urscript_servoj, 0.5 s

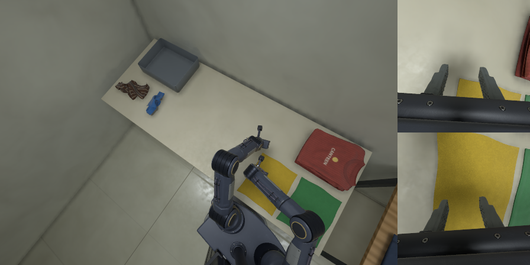R joints -47 66 20 79 -53 70 68, 373 188 154, 28 -20 -94, 34 -89 29, 50. L joints 13 30 -3 106 -14 13 17, 541 306 154, 48 -9 -87, 35 -90 28, 50. Torso joints 549. Base. Camera 140 266 1341, 13 30 -94, 71 -69 -13
servoj([-0.8235, 1.1592, 0.3470, 1.3844, -0.9241, 1.2181, 1.1788]) # right
rq_move(139) # right
servoj([0.2250, 0.5193, -0.0596, 1.8475, -0.2466, 0.2331, 0.2948]) # left
rq_move(140) # left
set_torso([0.549])
set_base([0.000, 0.000, 0.0000])

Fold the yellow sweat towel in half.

servoj([-0.7758, 1.1078, 0.2921, 1.4583, -0.8450, 1.1651, 1.4288]) # right
servoj([0.3258, 0.4989, 0.0736, 1.8988, -0.3337, 0.3132, 0.0441]) # left
